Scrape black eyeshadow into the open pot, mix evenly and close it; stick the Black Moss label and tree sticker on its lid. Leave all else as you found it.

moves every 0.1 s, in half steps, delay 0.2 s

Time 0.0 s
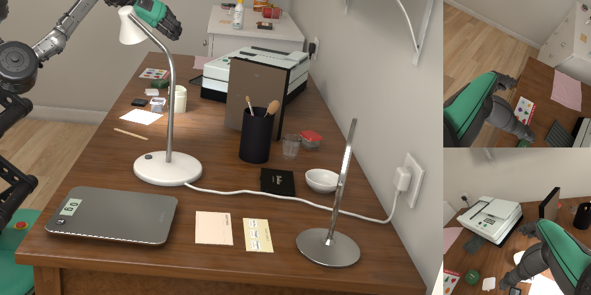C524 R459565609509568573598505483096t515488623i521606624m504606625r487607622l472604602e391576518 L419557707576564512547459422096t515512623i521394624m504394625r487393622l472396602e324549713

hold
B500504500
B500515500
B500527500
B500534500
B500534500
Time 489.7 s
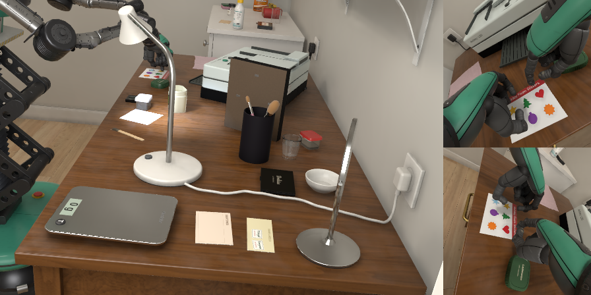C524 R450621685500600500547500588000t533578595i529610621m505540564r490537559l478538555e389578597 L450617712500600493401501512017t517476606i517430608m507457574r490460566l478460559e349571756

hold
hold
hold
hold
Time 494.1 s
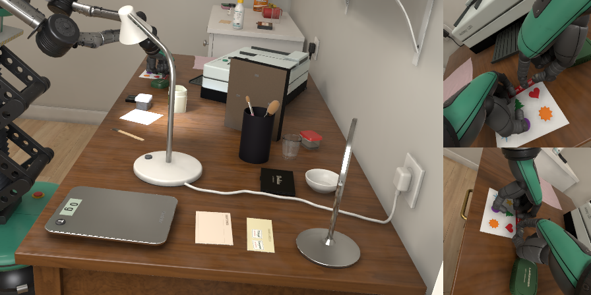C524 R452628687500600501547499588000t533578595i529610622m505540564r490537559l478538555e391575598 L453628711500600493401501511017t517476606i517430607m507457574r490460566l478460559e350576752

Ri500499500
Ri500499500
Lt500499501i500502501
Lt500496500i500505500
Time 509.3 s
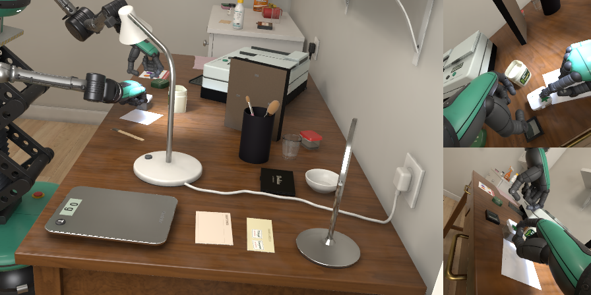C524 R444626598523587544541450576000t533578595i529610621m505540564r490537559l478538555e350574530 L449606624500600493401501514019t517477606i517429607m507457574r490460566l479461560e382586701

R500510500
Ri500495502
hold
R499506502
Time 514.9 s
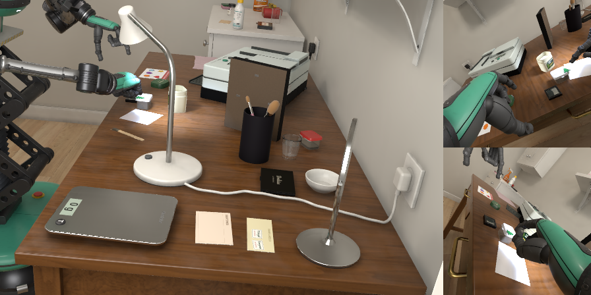C524 R441618593524587544541450576000t533578595i528602625m505540564r490537559l478538555e347568525 L420596652531593482405531502053t517500625i515406625m507457574r490460566l479461560e353588738

hold
hold
hold
hold
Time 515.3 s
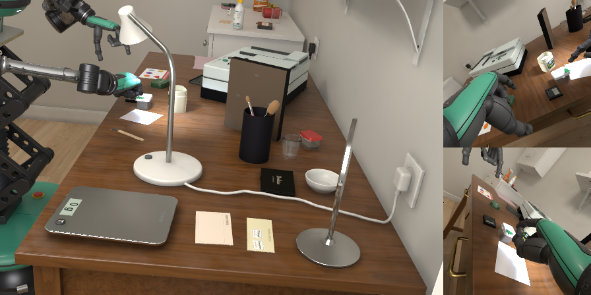C524 R441618592524587544541450576000t533578595i529609622m505540564r490537559l478538555e347568525 L420596653531593481405532501054t515500625i515406625m507457574r490460566l479461560e352588738

hold
hold
hold
hold
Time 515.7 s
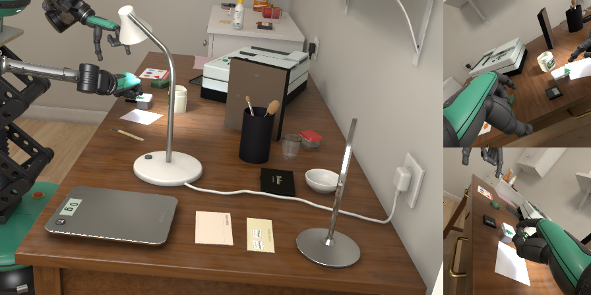C524 R441618593524587544541450576000t533578595i529609622m505540564r490537559l478538555e347568525 L420596653531593481405532501054t515500625i515406625m507457574r490460566l479461560e352588738

R493496480 L525512468504504509500t500497500i500504500
R485492462 L551522435508506518500t500494497i500509492
R484492452 L561524418509508521500t500490491i500512487e580516405
R483494453 L561524418509508521500t501488483i501511483e578504409
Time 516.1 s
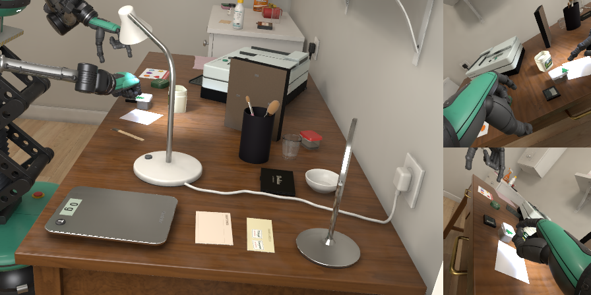C524 R440618590524587544541450576000t533578595i529609622m505540564r490537559l478538555e346568524 L423598648527595483404528503051t515499625i515408625m507457574r490460566l479461560e355589735

R482492455 L559524421509508521500t501491485i501510489
R482492455 L558524423509508521500t501490490i501509495
R482492455 L556526426508508518500t499498499i500501500
R484494459 L548528433507506516500t501488497i502510497m500500498r500500498l500500498
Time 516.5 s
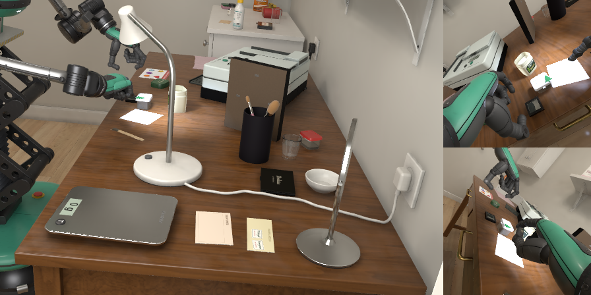C524 R436616580524586544541450576000t533578595i529609622m505540564r490537559l478538555e341563521 L436604631510599489401511510029t516485608i516425608m507457574r490460566l479461560e371591714

R492496474 L534524448504504509500t500497500i500502500m499500500r500500501l500501500
R498498492e500488496 L521518464t500499499i500502500r500500501l501500500
Re502492497 L513518473t500492498i501508498m500500499r500500499l500500499
L510520474t501500500i500499500m500500501r499500500l500499500
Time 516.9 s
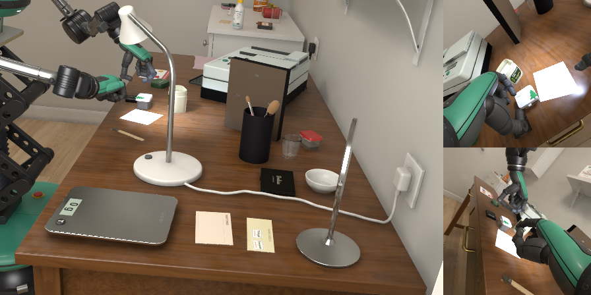C524 R434615572524586544541450576000t533578595i529609622m505540564r490537559l478538555e338559519 L445610618500600494401500515017t517476606i517431607m506457573r490460565l479461559e380587697

L509522473t500501501l500500501
L509518475t500504501r500500501
L506510485
Lt500501500
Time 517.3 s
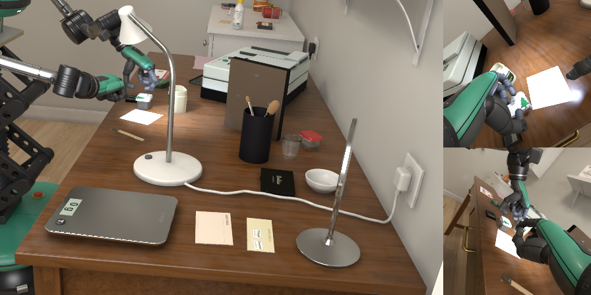C524 R434615573524587544541450576000t533578595i529609622m505540564r490537559l478538555e338558518 L447614613500600494401501515016t517475606i517431607m506457574r490460565l479461559e381587692

hold
L499500502
hold
hold
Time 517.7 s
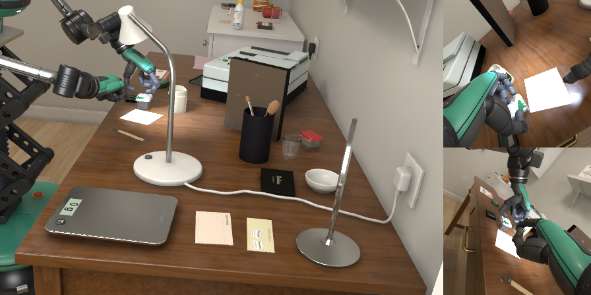C524 R434615573524587544541450576000t533578595i529609622m505540564r490537559l478538555e338558518 L448615611500600494401501514019t517477607i517429607m506457574r490460566l479461560e381586690

hold
hold
hold
hold
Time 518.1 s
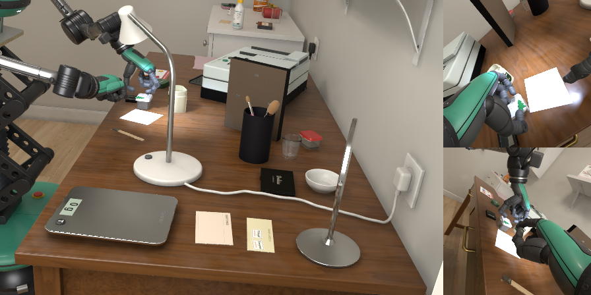C524 R434615573524587544541450576000t533578595i529609622m505540564r490537559l478538555e338558518 L448615611500600493401501514019t517477607i517429607m506457574r490460566l479461560e381586690

L502510501499494497500
L502520504499490495500
L501520503500492496500
L502512501
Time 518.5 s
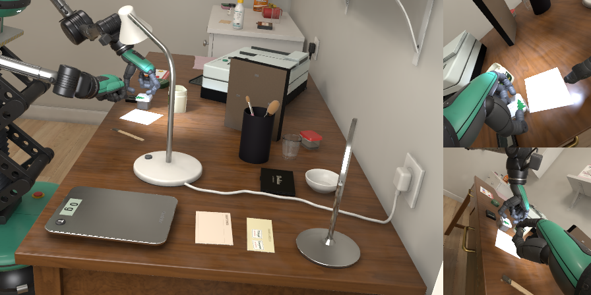C524 R434615573524587544541450576000t533578595i529609622m505540564r490537559l478538555e338558518 L448616611502600493401503512019t517477607i517429607m506457574r490460566l479461560e381587690

L503504499
L504500500
L504498500
L504500500
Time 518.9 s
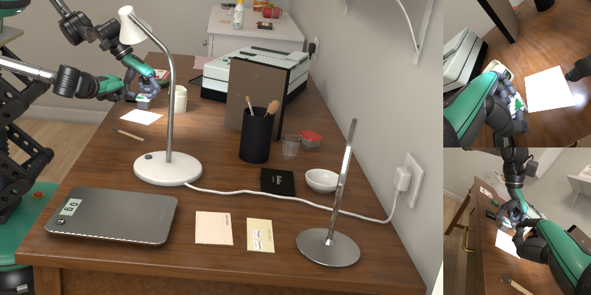C524 R434615573524587544541450576000t533578595i529609622m505540564r490537559l478538555e338558518 L449619611503600493401504509019t517477607i517429607m506457574r490460566l479461560e380587690

L504500500
L504500500
hold
L502498501
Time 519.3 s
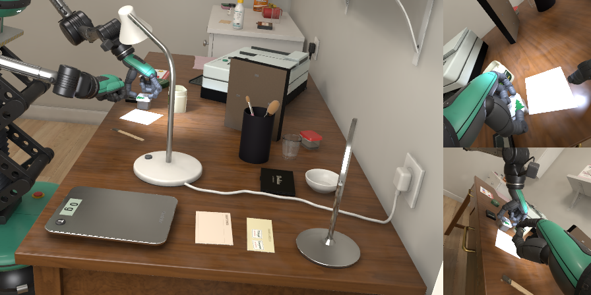C524 R434615573524587544541450576000t533578595i529609622m505540564r490537559l478538555e338558518 L450619611503600493401504509019t517477607i517429607m506457574r490460566l479461560e380587690

L500498500
hold
hold
hold
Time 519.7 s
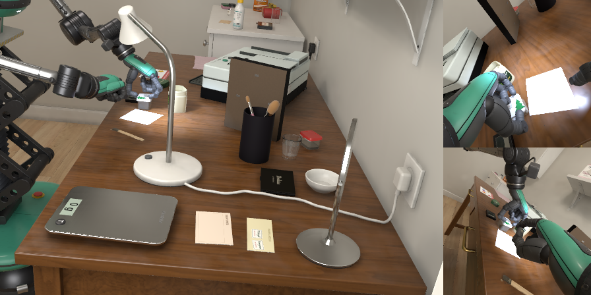C524 R434615573524587544541450576000t533578595i529609622m505540564r490537559l478538555e338558518 L450619611503600493401504509019t517477607i517429607m506457574r490460566l479461560e380587690

hold
hold
hold
hold
